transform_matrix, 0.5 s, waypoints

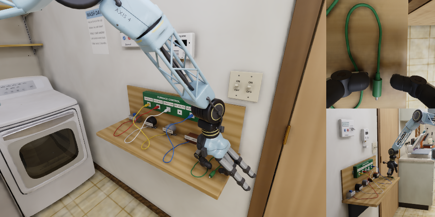R 906 121 19, 19 3 -98, 63 -77 10, 28, tips 0 -27 158, 30 125 157, 0 24 160, -30 125 157. Camera 642 -366 504, 12 92 -38, 99 -15 -4
matrix: 0.754 0.627 0.194 0.906 0.635 -0.772 0.026 0.121 0.166 0.104 -0.981 0.019; gripper: 0.028; thumb: 0.000 -0.027 0.158; index: 0.030 0.125 0.157; middle: 0.000 0.024 0.160; ring: -0.030 0.125 0.157

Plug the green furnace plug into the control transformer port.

matrix: 0.753 0.627 0.197 0.908 0.636 -0.772 0.026 0.123 0.168 0.106 -0.980 0.009; gripper: 0.013; thumb: 0.000 -0.021 0.158; middle: 0.000 0.014 0.160
